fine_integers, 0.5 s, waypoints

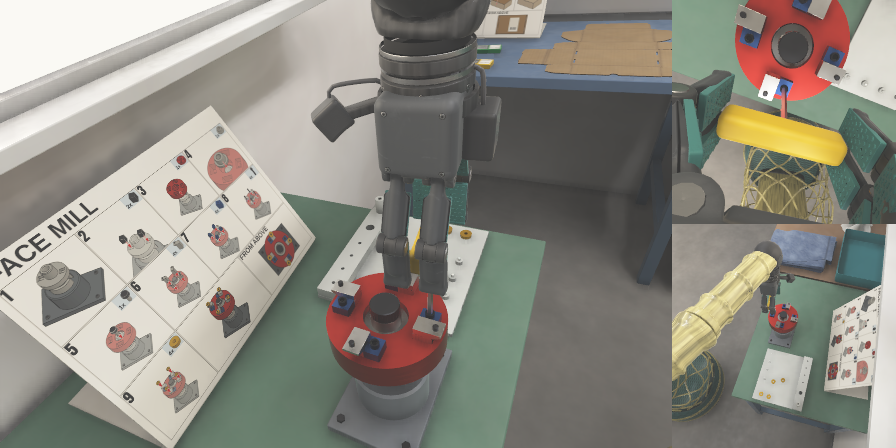R 696 136 263, 0 0 -100, -11 -99 0, 83. Base. Camera 658 434 522, 30 -73 -61, -95 -28 -14
69566,13607,26344,-31358,1711,0,8266,0,0,0

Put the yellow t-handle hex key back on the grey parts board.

69566,13533,27155,-31467,-382,-91,7262,3,10,-4
